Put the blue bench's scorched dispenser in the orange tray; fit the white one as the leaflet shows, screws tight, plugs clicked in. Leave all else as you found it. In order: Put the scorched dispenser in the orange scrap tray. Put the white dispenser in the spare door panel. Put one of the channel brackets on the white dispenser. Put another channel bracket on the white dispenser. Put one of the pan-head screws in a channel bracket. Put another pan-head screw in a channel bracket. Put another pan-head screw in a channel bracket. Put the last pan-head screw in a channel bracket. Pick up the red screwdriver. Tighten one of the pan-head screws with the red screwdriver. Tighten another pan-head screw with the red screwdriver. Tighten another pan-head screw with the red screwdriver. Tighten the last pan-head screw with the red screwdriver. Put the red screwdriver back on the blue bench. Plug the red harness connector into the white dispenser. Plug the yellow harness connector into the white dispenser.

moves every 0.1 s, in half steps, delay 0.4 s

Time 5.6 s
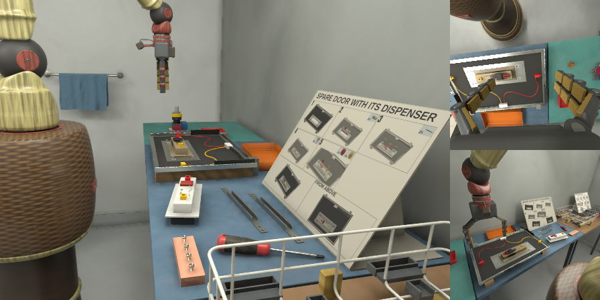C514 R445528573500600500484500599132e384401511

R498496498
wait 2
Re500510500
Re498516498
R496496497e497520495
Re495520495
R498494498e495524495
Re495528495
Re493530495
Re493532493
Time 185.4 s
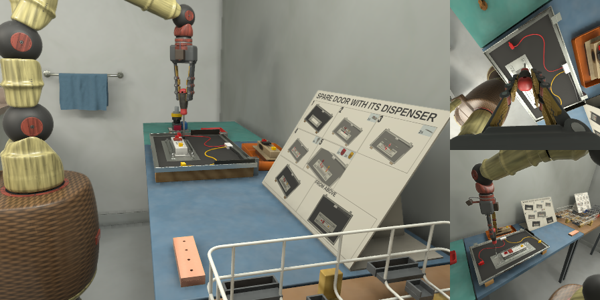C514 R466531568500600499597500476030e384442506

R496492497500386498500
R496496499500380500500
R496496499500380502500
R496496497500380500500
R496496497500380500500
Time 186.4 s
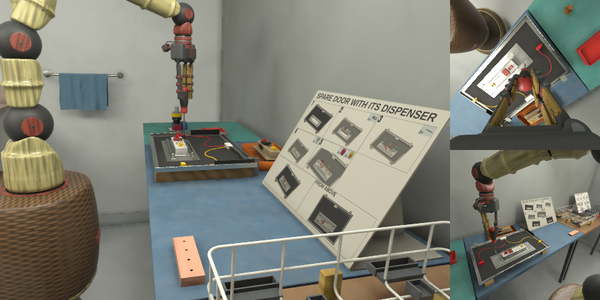C514 R465529568500600500537500593030e383442505

R499496496500380500500
R499496496500380500500
R499496496500380500500
R499496496500380500500
R499496496500380498500
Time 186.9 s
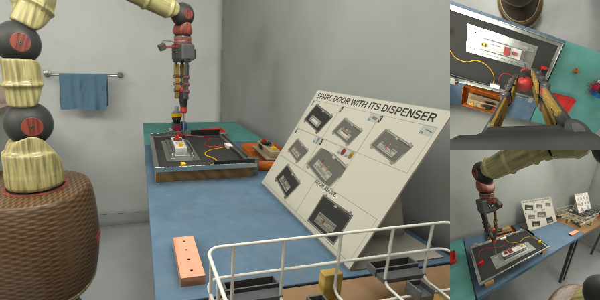C514 R465529568500600500438500578030e383442505

R498496498500382498500
R498496498500382500500
R498496498500380500500
R501496496500380500500
R501496496500380500500
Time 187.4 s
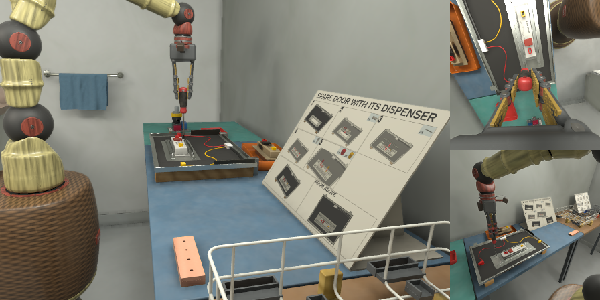C514 R465529568500600500401500484030e383442505

R500496498500380500500
R498498498500388500500
R498502498500428498500
R498506498500476498500
R496504497500528500500
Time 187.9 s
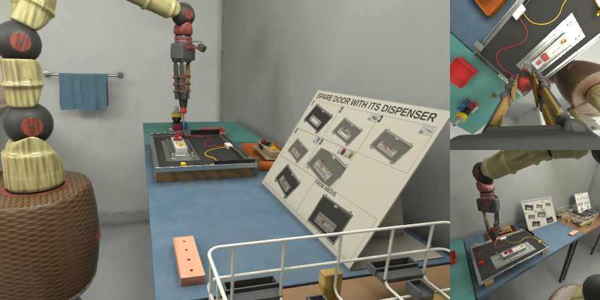C514 R465529567500600500466500406030e383442505

R498502498502564500500
R496502497502584500500
R496500497502588500500
R496500499500590500500
R496500499502590500500
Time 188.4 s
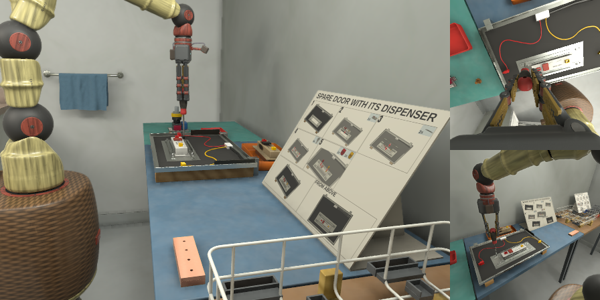C514 R465530568500600500493500400030e383442505

R498500498502564500500
hold
hold
hold
R494484497502506500500
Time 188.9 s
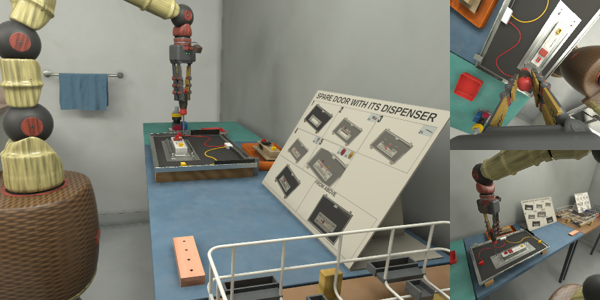C514 R465531568501600499432500427030e383442505

R489468496502496500500
R471456490502464500500
R454450485500428502500
R444464483500406502500
R446470485500404502500
R453480489500414500500
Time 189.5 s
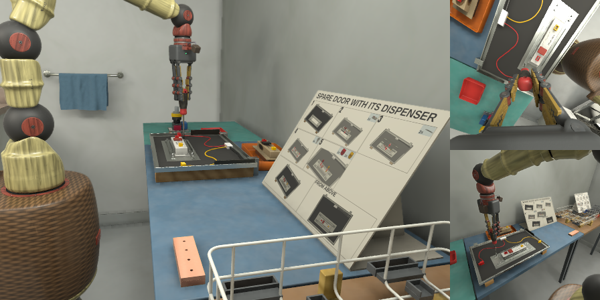C514 R465530567501600500429500429030e382441504

R462490488500430500500
R477496491500458500500
R491498496500484502500
hold
hold
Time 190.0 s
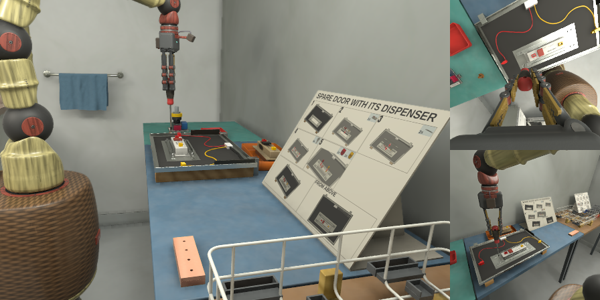C514 R452521564500600500494500400030e372439498

hold
R497494495
R497494495
R495494493
hold
